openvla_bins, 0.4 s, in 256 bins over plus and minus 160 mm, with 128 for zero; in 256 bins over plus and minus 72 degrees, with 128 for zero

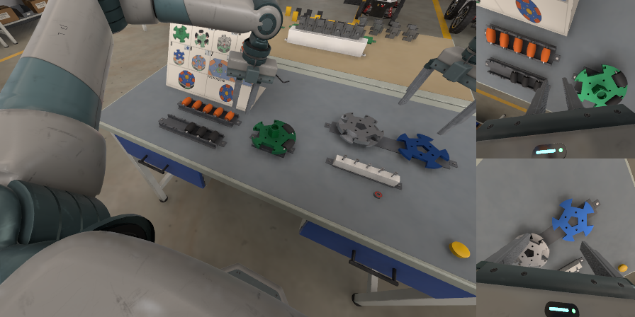R 551 -131 583, 0 60 80, 33 76 -57, 128. L 9 -163 640, -20 59 79, 98 12 15, 35. Base. Camera 525, 0 -60 -80

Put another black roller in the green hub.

127 128 128 128 128 128 255 43 135 143 127 152 142 69 128 128 128
